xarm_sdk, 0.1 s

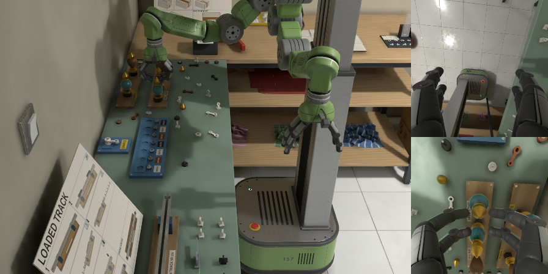R 550 -59 96, 1 0 -100, 100 7 1, 30, tips 19 -23 130, 18 23 131, -18 22 130, -18 -22 130. L 54 566 209, 0 0 -100, 100 7 0, 126, tips 18 74 147, 18 -74 147, -18 -74 147, -18 74 147. Base. Camera 348 1728 1016, 0 -83 -56, -100 0 -1
right.set_servo_cartesian([550.4, -59.5, 96.3, 179.6, -0.1, 94.1])
right.set_gripper_position(203)
right.move_thumb(18.9, -23.2, 130.3)
right.move_index(18.4, 22.8, 130.5)
right.move_middle(-18.4, 21.9, 130.4)
right.move_ring(-18.4, -22.2, 130.1)
left.set_servo_cartesian([54.1, 565.5, 209.5, 179.9, 0.0, 93.8])
left.set_gripper_position(850)
left.move_thumb(18.4, 74.0, 146.6)
left.move_index(18.4, -74.1, 146.5)
left.move_middle(-18.4, -74.1, 146.5)
left.move_ring(-18.4, 74.1, 146.5)
base.move(0.0, 0.0, 0.0)

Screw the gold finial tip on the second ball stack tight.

right.set_servo_cartesian([558.1, -56.4, 95.6, 179.7, -0.1, 121.3])
right.set_gripper_position(195)
right.move_thumb(18.4, -22.7, 130.3)
right.move_index(18.4, 23.2, 130.5)
right.move_middle(-18.4, 22.1, 130.1)
right.move_ring(-18.4, -22.1, 129.7)
left.set_servo_cartesian([54.1, 565.5, 209.4, 179.9, 0.0, 93.8])
base.move(0.0, 0.1, 0.0)
